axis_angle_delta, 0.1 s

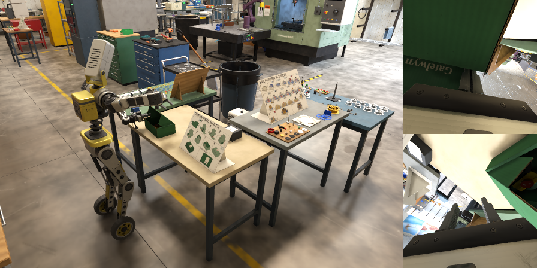R 488 -182 272, 73 7 -68, -59 57 -57, 52. L 454 73 117, 100 -7 -2, 7 100 -3, 2. Base. Camera -588 -1883 1120, 56 67 -48, 77 -64 0

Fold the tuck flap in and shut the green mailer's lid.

right position: -0.3 4.9 1.9; rotation: -0.55 0.65 0.52 13.9
left position: 0.0 0.0 0.0; rotation: 0.06 -0.97 0.24 0.3; gripper: 0.0
base: 0.0 0.0 0.0
